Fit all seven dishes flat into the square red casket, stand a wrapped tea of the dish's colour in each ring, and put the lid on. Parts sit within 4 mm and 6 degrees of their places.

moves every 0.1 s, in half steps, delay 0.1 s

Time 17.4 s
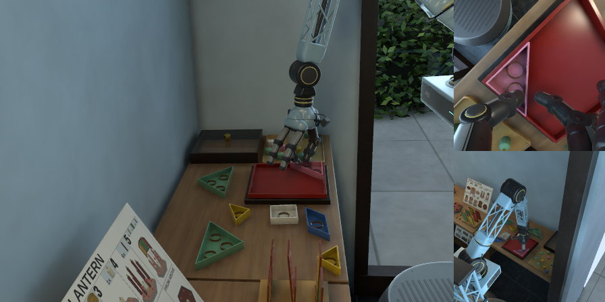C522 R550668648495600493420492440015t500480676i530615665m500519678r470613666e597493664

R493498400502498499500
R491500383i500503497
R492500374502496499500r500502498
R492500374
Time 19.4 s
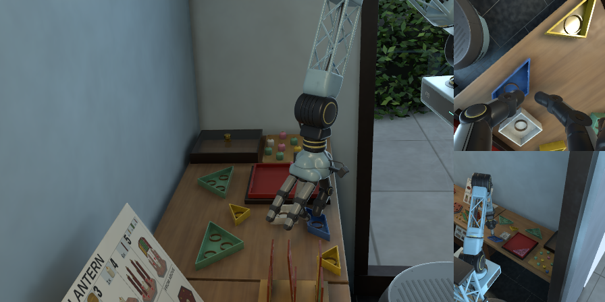C522 R544670560495600496424493435016t500480676i530624657m500519678r470625657e590500600

R500510500
R500520500
R500528500
R500532500
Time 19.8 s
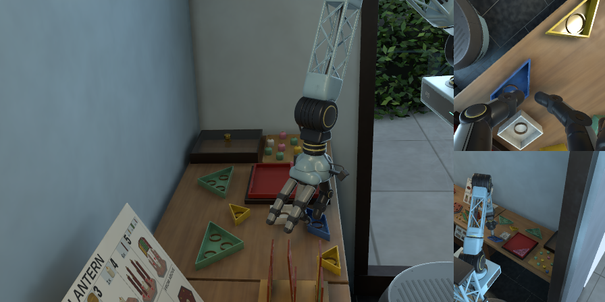C522 R544673560495600496424493435016t500480676i530624657m500519678r470625657e589502599

R500532500t500502500m500499500
R500522500t500505500m500496500
R500512500
Rt500505500m500496500
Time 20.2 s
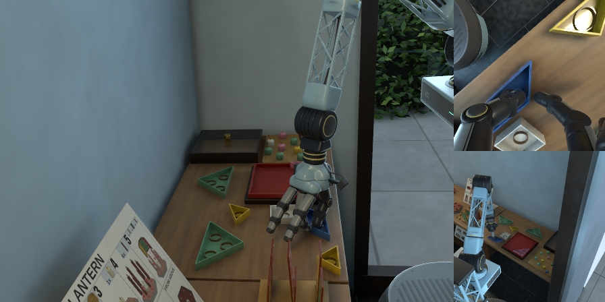C522 R544679560495600496424493435009t500483676i530624657m500516678r470625657e586506597

R500504500t500505500m500496500
R500502500t500505500m500496500
Rt500505500m500496500
Rt500499500m500496500
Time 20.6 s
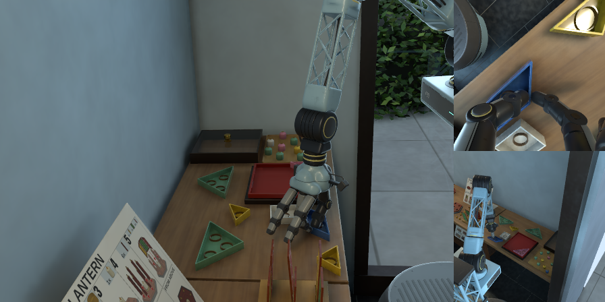C522 R544679560495600496424493435001t500488676i530624657m500512678r470625657e586506597

Rt500503498m500495498r500500501
Rt500511495i500496504m500484492r500496504
Rt500519491i500493506m500474486r500493506
Rt500520490i500493506m500472484r500493506
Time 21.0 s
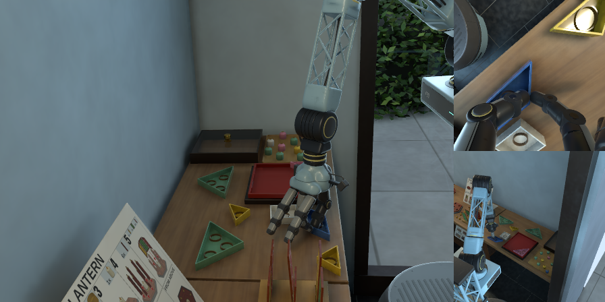C522 R544679560495600496424493435000t500489675i530623659m500510677r470623659e586506597

Ri500492506m500472484r500492506
R500498500i500492506r500492506
R500486500i500492506r500492506
R500470500i500492505r500492505
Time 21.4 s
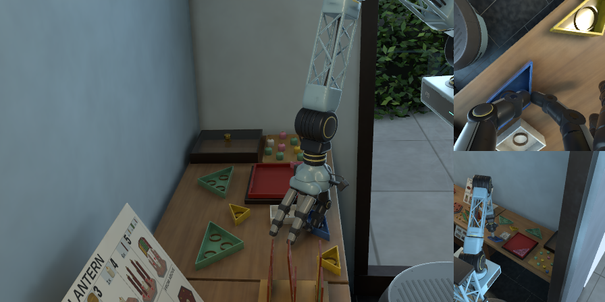C522 R544678560495600496424493435000t500490675i530612667m500510677r470612667e586506597

R501448502i500492505r500492505
R502436508i500492505r500492505
R505448524499500498500i500492504r500492504
R507470548
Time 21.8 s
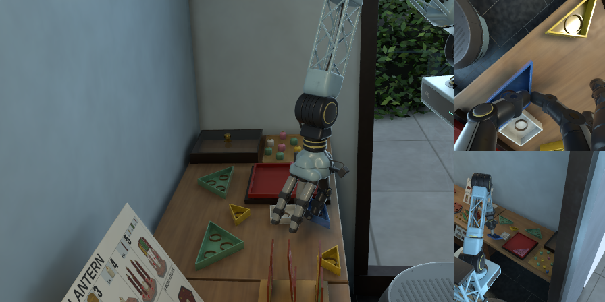C522 R545668562494600495424493435000t500490675i530602673m500510677r470602673e592498602

R508488578501502497500
R512496601501504497500i500495502r500495502
R514498615502506499500
R516500619
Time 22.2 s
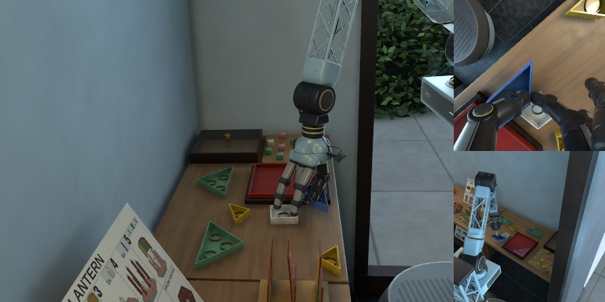C522 R546666581495600496423493437000t500490675i530596676m500510677r470596676e593494614

R518500618501504497500
R515500617501504497500
R512498611502504499500
R513498598502504499500
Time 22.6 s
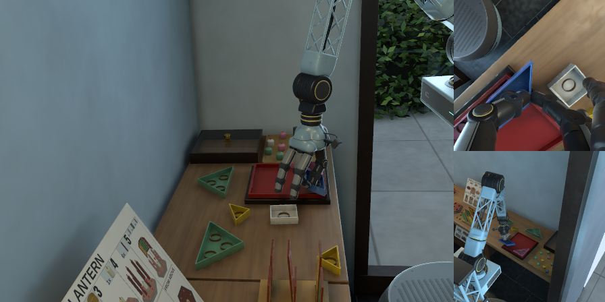C522 R549666602496600496421494439000t500490675i530595676m500510677r470595676e593492626

R510500573
R505500548
R504500522502502499500
hold
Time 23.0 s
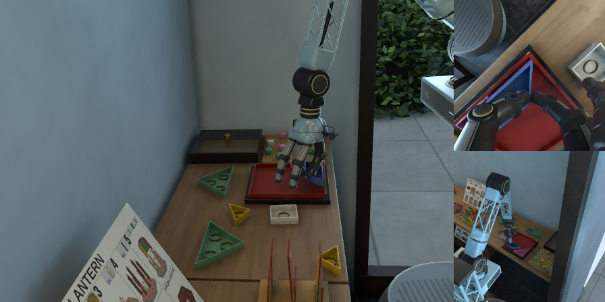C522 R551666616496600496420495440000t500490675i530594676m500510677r470595676e594491636

hold
hold
R500500500
R500504500
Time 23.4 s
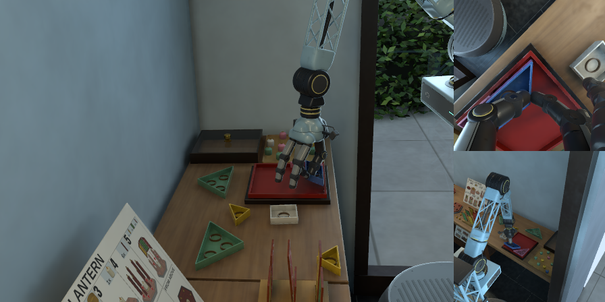C522 R551666616496600497420495441000t500490675i530594676m500510677r470595676e594491636

R500508500502498499500
R502508499
R502508499
R502510499
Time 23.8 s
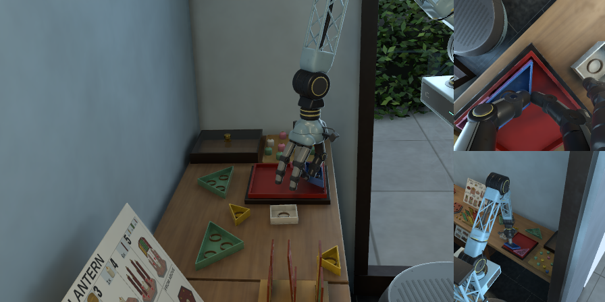C522 R551668616496600497420496440000t500490675i530594676m500510677r470595676e593492635

R500512500
R498510501
R499506503
R499506503
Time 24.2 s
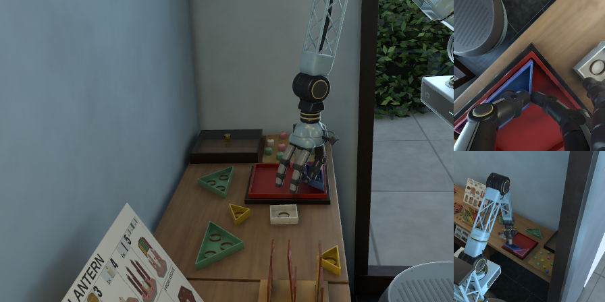C522 R551670616497600498420496440000t500490675i530594676m500510677r470595676e592493634

R498508501
R500510500
R502512499
R504512500
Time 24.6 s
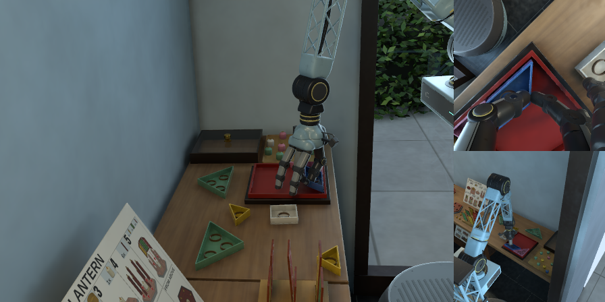C522 R550672616496600498420496440000t500490675i530594676m500510677r470595676e590494634

R504510500
R503506501
R500504500
hold
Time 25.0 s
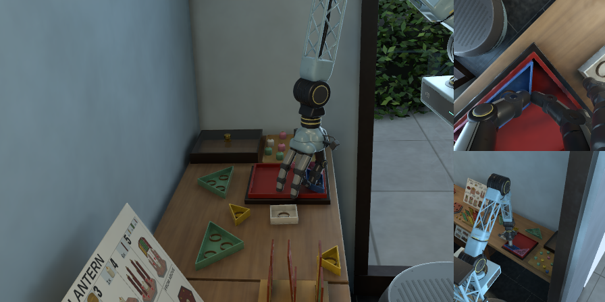C522 R551674616496600497420496440000t500490675i530594676m500510677r470595676e589496633

hold
hold
Rt500512495m500482492
Rt500502499m500497499
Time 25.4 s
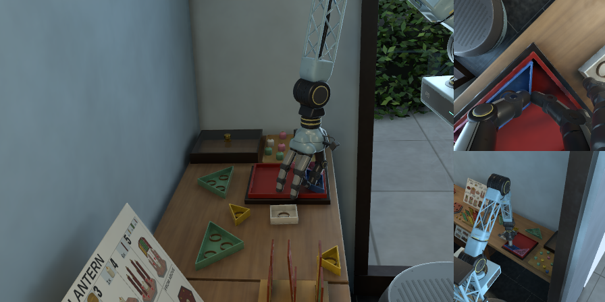C522 R551674616496600498420496440000t500490675i530594676m500510677r470595676e588496633

Rt500499500m500501500
R500498500
Rt500499499m500500499
R500496500m500500499
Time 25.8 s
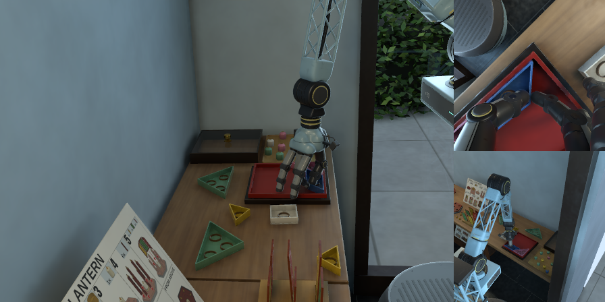C522 R551674616496600498420496440001t500488675i530594676m500512677r470595676e589496633

R500488500t500496500m500503500
R500476500t500492500i500514493m500507500r500514493
R495470503i500517491m500506501r500517491
R485472505t500495501i500517490m500503501r500517490
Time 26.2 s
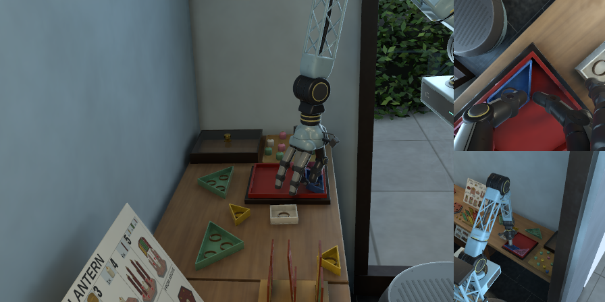C522 R551671616496600498420496440010t500483675i530602673m500516677r470602673e590494633

R455484512i500516489r500516489
R426494521501500497500i500513490r500513490
R397502530i500509493r500509493
R381502534501500497500i500505496
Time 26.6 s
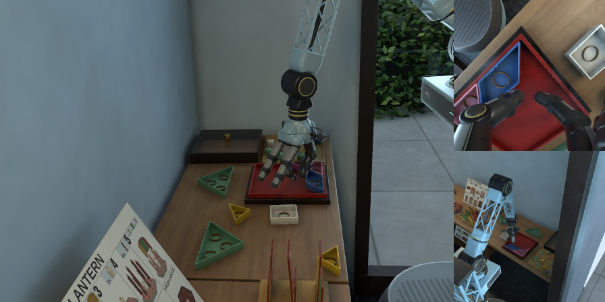C522 R540668619497600498420497440016t500479676i530621660m500518678r470621660e591494638

R372500538r500504496
R369500537502500499500r500503497
R371502536504502498500r500503497
R371502536i500501499r500504496
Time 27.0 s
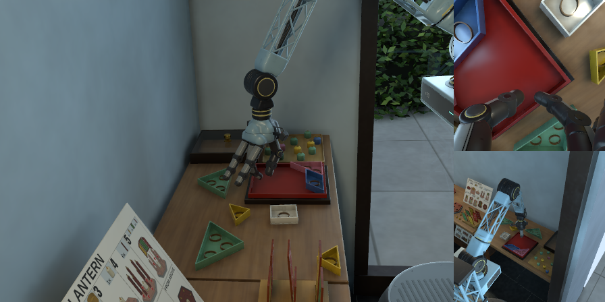C522 R514668626499600499420499440016t500479676i530624658m500518678r470622660e582504645

R371500536502500499500
R372500538502500499500
R379504534i500502498e453580518
R392510529503500501500
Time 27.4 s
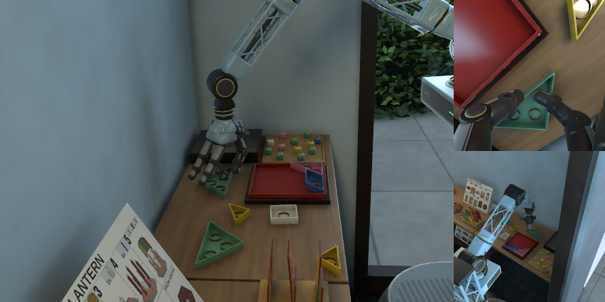C522 R484668634502600501420502440016t500479676i530623659m500518678r470622659e569523650

R422512523
R451514514501500502500
R478508506
hold
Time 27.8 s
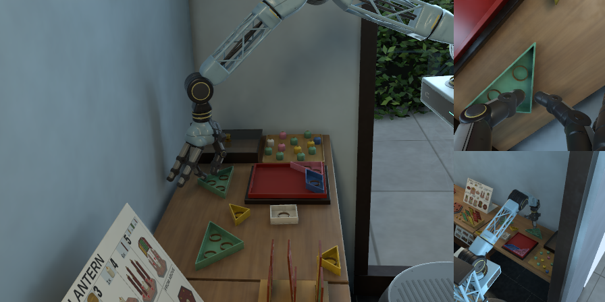C522 R473671638502600501420503441016t500479676i530623659m500518678r470622660e564534651

hold
R500500500
hold
R499508498
